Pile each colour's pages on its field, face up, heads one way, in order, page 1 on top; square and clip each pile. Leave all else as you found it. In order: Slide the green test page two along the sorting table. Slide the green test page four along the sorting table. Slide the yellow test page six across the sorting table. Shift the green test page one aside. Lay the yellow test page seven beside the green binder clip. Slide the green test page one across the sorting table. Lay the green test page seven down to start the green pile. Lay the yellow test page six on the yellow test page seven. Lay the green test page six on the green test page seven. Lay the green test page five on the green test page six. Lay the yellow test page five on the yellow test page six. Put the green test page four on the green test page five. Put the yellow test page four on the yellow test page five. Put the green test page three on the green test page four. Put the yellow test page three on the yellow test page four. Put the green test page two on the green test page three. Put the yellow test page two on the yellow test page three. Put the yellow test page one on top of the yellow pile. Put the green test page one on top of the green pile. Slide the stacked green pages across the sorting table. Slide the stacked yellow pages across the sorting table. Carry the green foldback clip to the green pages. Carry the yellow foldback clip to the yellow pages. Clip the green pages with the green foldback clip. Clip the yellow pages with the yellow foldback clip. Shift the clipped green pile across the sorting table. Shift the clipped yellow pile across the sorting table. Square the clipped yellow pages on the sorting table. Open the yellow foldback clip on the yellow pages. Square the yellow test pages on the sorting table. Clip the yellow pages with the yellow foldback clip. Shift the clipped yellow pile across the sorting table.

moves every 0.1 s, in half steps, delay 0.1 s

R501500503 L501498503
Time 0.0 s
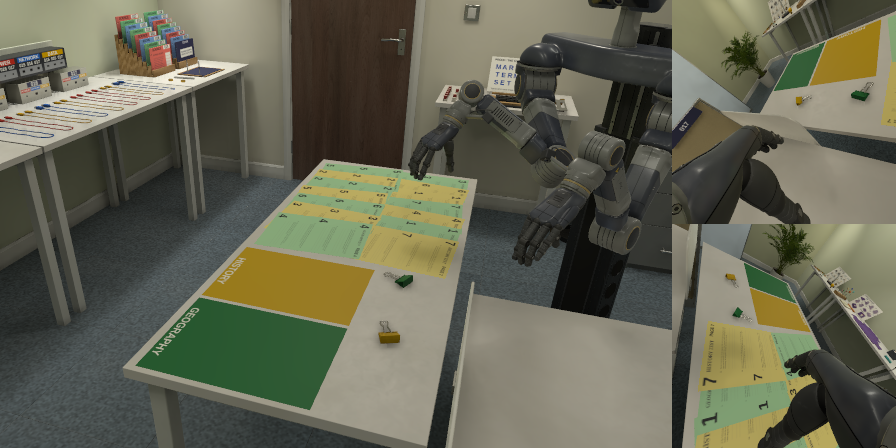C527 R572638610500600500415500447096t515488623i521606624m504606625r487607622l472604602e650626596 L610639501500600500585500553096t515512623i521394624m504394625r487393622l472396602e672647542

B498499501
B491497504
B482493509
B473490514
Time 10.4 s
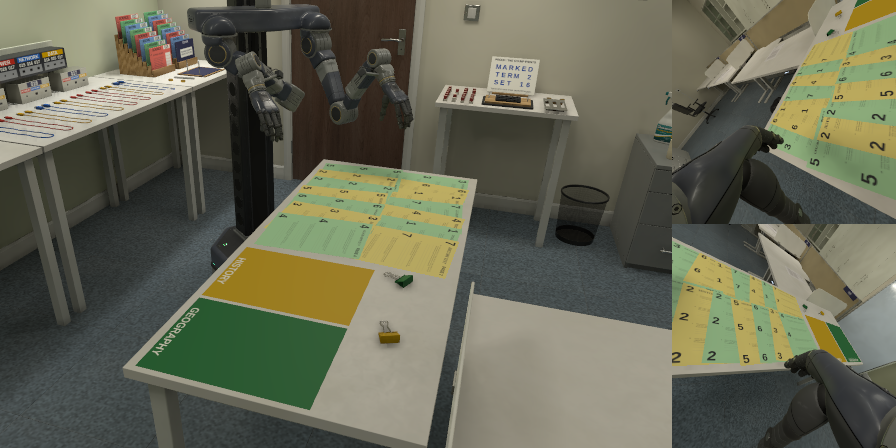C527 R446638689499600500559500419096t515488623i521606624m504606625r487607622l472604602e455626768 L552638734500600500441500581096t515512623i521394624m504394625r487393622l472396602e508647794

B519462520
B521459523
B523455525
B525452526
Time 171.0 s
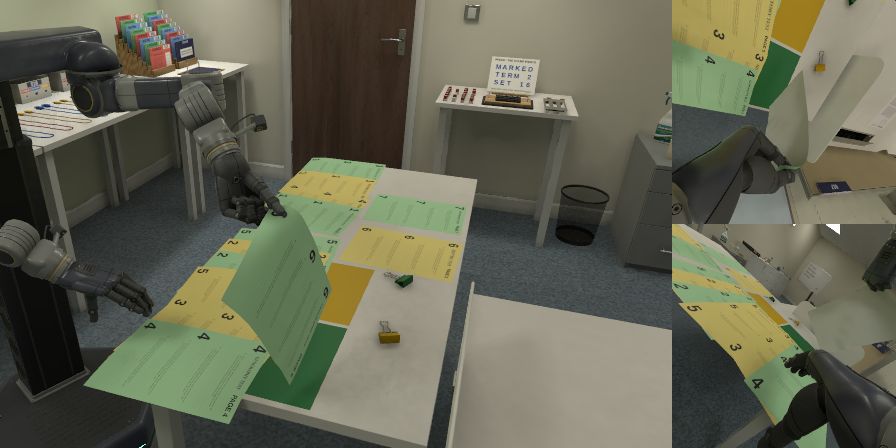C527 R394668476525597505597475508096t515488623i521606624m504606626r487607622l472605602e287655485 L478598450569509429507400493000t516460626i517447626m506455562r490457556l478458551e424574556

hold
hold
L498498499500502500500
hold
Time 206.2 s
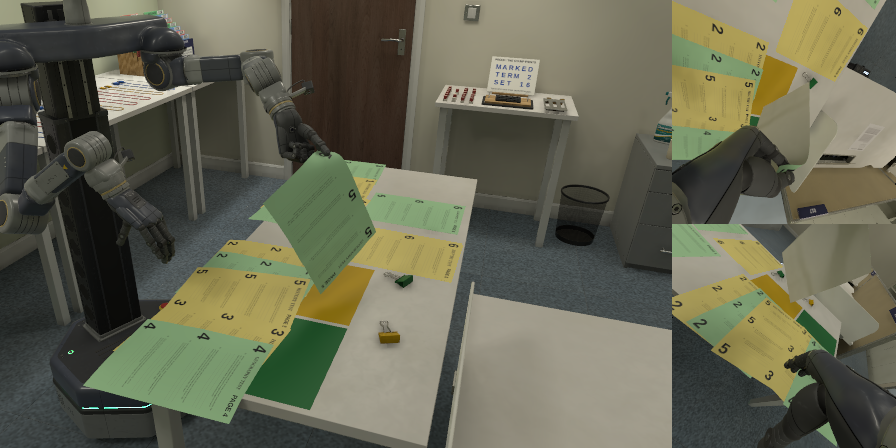C527 R399649511487599503597513481096t515488623i521605624m504607625r488607622l472604602e321641531 L497597524567509427506400493000t515460625i517448626m507455563r490457556l478458551e447573631

B505538500
B505545500
B506551500
B507556500
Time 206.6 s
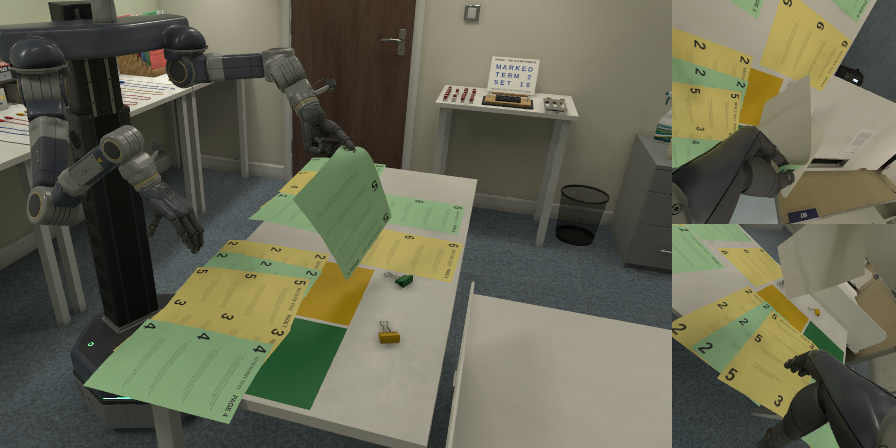C527 R413649523487599502597513481096t515488623i521605624m504607625r488607622l472604602e333641542 L511598537568509427506400493000t515460625i517448626m507455563r490457556l478458551e459573643

B508560500
B508564500
B509567501
B509568501
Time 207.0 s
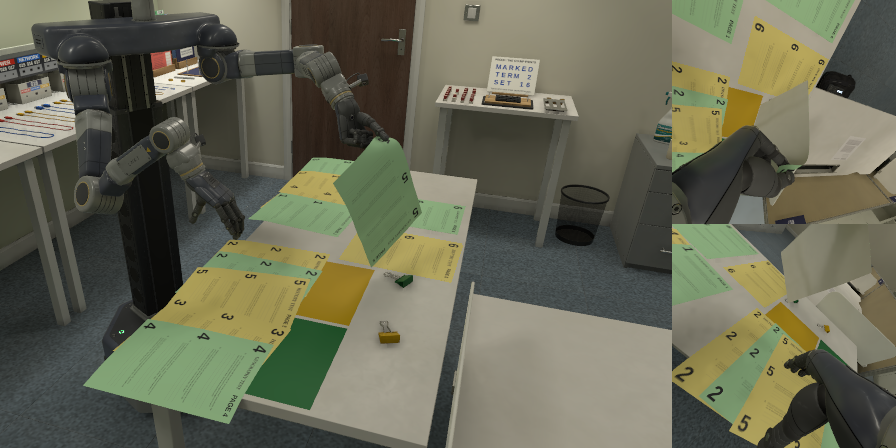C527 R434649542487599502597513481096t515488623i521605624m504607625r488607622l472604602e353641560 L532598555567509427506400493000t515460625i517448626m507455563r490457556l478458551e479573660

B509567500
B508566500
B508565500
B508562500
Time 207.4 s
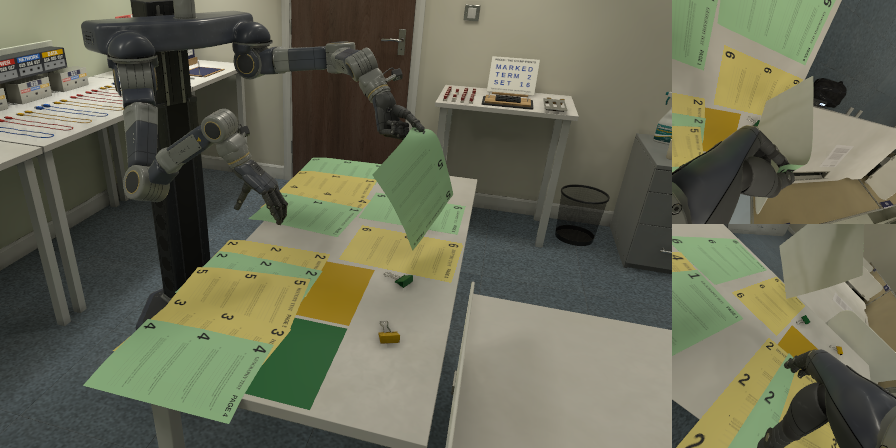C527 R457649562487599502597513481096t515488623i521605624m504607625r488607622l472604602e376641580 L555598576568509427506400494000t515460625i517448626m507455563r490457556l478458551e502573681

B508558500
B507552500
B506546500
B505540500
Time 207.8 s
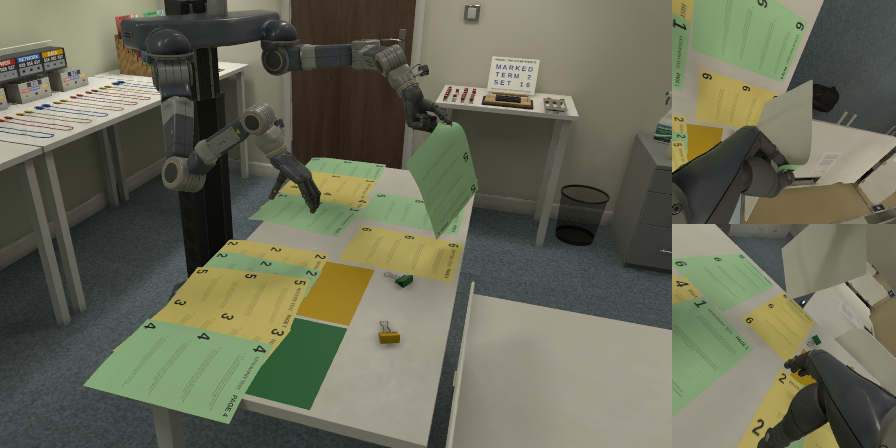C527 R476649579487599502597514481096t515488623i521605624m504607625r488607622l472604602e396641597 L574598593567509427506400494000t515460625i517448626m507455563r490457556l478458551e522573698

B504533500
B503525500
B502517500
B501508500
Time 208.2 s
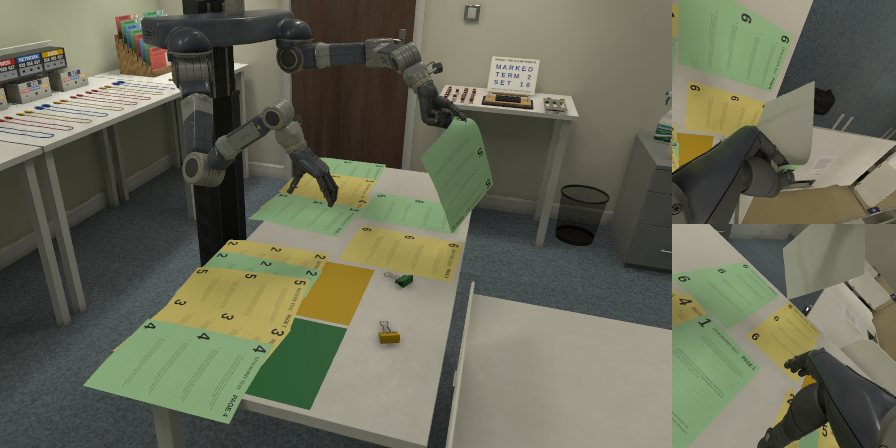C527 R486649588487599502597514481096t515488623i521605624m504607625r488607622l472604602e407641607 L584598602567509427506400494000t515460625i517448626m507455563r490457556l478458551e533573708

hold
L495496498
hold
hold
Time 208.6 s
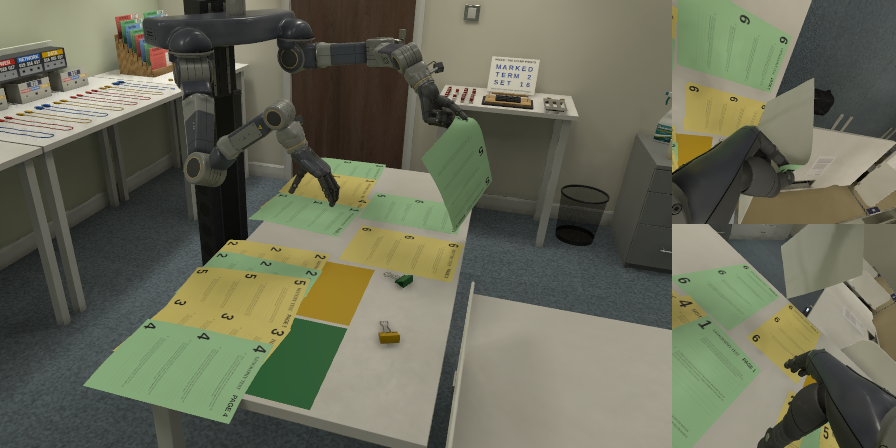C527 R486649588487599502597513481096t515488623i521605624m504607625r488607622l472604602e409641609 L584597601567509427506400493000t515460625i517448626m507455563r490457556l478458551e535573709

hold
hold
hold
hold
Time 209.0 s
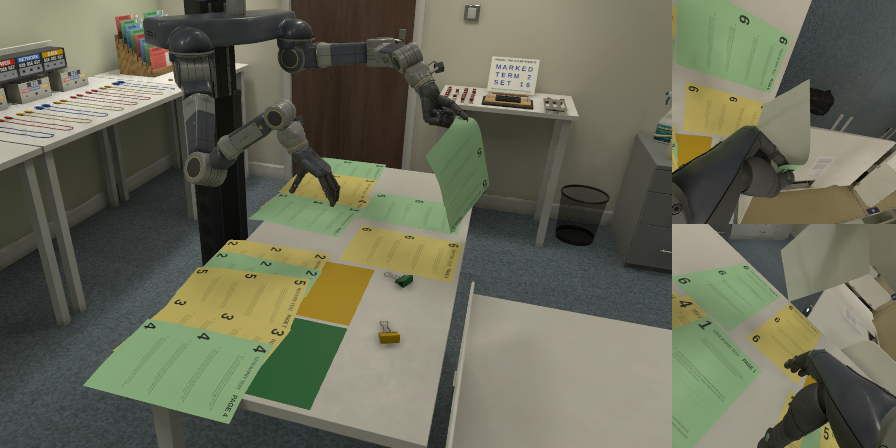C527 R487649588487599502597513481096t515488623i521605624m504607625r488607622l472604602e409641608 L585597602568509427506400494000t515460625i517448626m507455563r490457556l478458551e535573709

hold
hold
L485514524
L469530545
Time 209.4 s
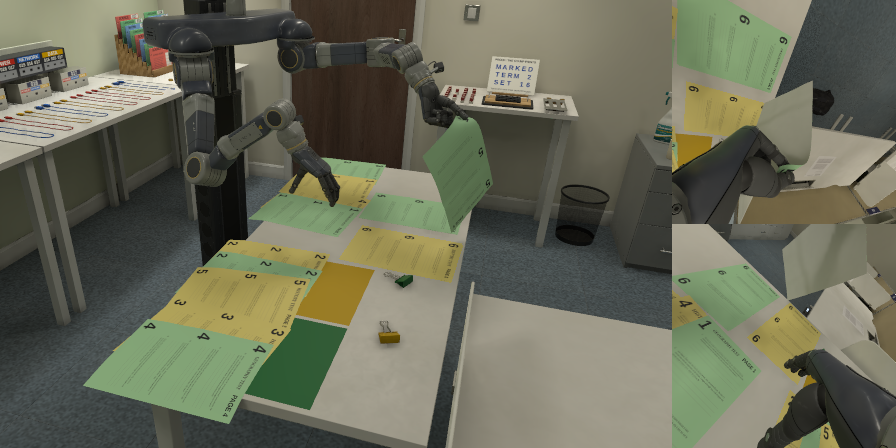C527 R487649588487599502597513481096t515488623i521605624m504607625r488607622l472604602e409641609 L584598602568509427506400494000t515460625i517448626m507455563r490457556l478458551e535573709

L465538554
L463538554
L461546555503500503500e508510552
L458554556505500504500
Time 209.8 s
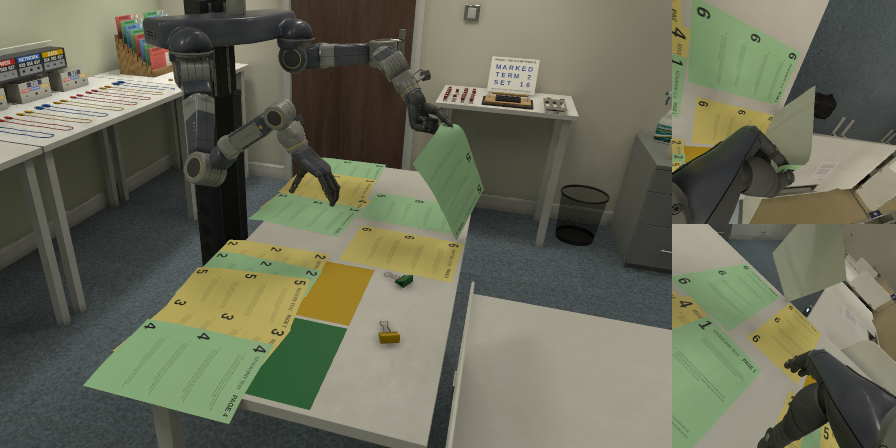C527 R487649588487599502597513481096t515488623i521605624m504607625r488607622l472604602e409641609 L577607614567509427506400493000t515460625i517448626m507455563r490457556l478458551e538576721

L458556556505500504500
L457556558505500504500
L456556559507500505500
L454554559507500505500
